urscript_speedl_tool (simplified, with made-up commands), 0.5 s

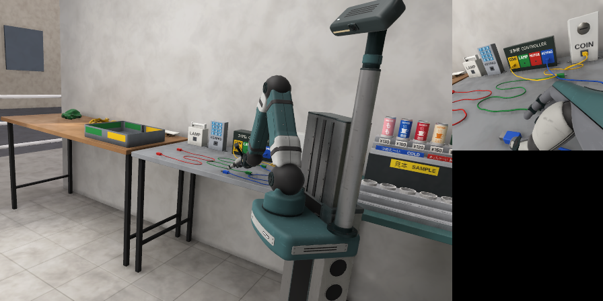R 70 448 1634, -67 57 48, 57 -1 82, 21, tips 15 22 124, 15 72 125, 7 43 74. Base. Camera 1293, 2 22 98, 100 -9 0

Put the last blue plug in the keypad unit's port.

speedl(in_tool([-0.023, -0.002, 0.064, 0.02, 0.03, 0.01]), a=5)
rq_move(201)
set_thumb([0.000, 0.000, 0.000])
set_index([0.000, 0.000, 0.000])
set_middle([0.000, 0.000, 0.000])
set_base([0.000, 0.000, 0.000])
